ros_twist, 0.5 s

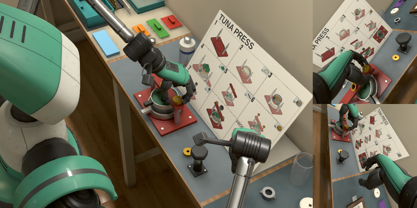R 465 -218 169, 0 -1 -100, 64 76 -1, 34, tips 15 22 124, 23 71 126, 6 71 125, -10 40 66, -21 39 60. L 461 71 122, 0 0 -100, -92 39 0, 32, tips 15 -23 125, 23 -70 125, 6 -70 125, -10 -40 66, -22 -39 59. Base. Camera 19 -672 1041, 30 60 -74, 89 -46 -1

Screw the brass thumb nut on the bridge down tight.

right_twist: {linear: {x: 0.000, y: 0.000, z: 0.000}, angular: {x: 0.00, y: 0.00, z: 0.00}}
right_gripper: {position: 0.034}
right_thumb: {thumb_x: 0.000, thumb_y: 0.000, thumb_z: 0.000}
right_index: {index_x: 0.000, index_y: 0.000, index_z: 0.000}
right_middle: {middle_x: 0.000, middle_y: 0.000, middle_z: 0.000}
right_ring: {ring_x: 0.000, ring_y: 0.000, ring_z: 0.000}
right_little: {little_x: 0.000, little_y: 0.000, little_z: 0.000}
left_twist: {linear: {x: 0.001, y: 0.000, z: 0.000}, angular: {x: 0.00, y: 0.01, z: 2.05}}
left_gripper: {position: 0.032}
left_thumb: {thumb_x: 0.000, thumb_y: 0.000, thumb_z: 0.000}
left_index: {index_x: 0.000, index_y: 0.000, index_z: 0.000}
left_middle: {middle_x: 0.000, middle_y: 0.000, middle_z: 0.000}
left_ring: {ring_x: 0.000, ring_y: 0.000, ring_z: 0.000}
left_little: {little_x: 0.000, little_y: 0.000, little_z: 0.000}
cmd_vel: {linear: {x: 0.000, y: 0.000}, angular: {z: 0.000}}
